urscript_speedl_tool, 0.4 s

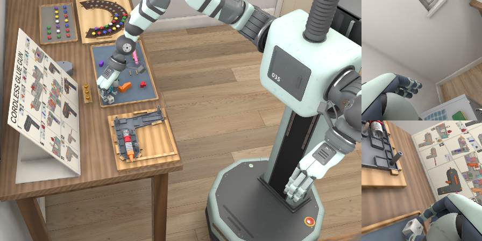R -205 1072 1102, 1 100 0, -71 1 -70, 7, tips 12 25 104, 13 53 105, 5 37 56, -9 34 50. L 313 791 562, 0 100 0, 80 0 60, 81, tips 13 10 103, 18 -89 104, 3 -89 105, -11 -90 102. Base. Camera 1096, 3 73 68, 100 -4 0

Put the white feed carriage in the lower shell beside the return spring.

speedl(in_tool([0.005, 0.001, -0.083, 0.00, 0.00, 0.02]), a=5) # right
rq_move(255) # right
set_thumb([0.000, 0.000, 0.000]) # right
set_index([0.000, 0.000, 0.000]) # right
set_middle([0.000, 0.000, -0.008]) # right
set_ring([0.000, 0.005, -0.010]) # right
speedl(in_tool([0.000, 0.000, 0.000, 0.00, 0.00, 0.00]), a=5) # left
rq_move(0) # left
set_thumb([0.000, 0.000, 0.000]) # left
set_index([0.000, 0.000, 0.000]) # left
set_middle([0.000, 0.000, 0.000]) # left
set_ring([0.000, 0.000, 0.000]) # left
set_base([0.000, 0.000, 0.000])
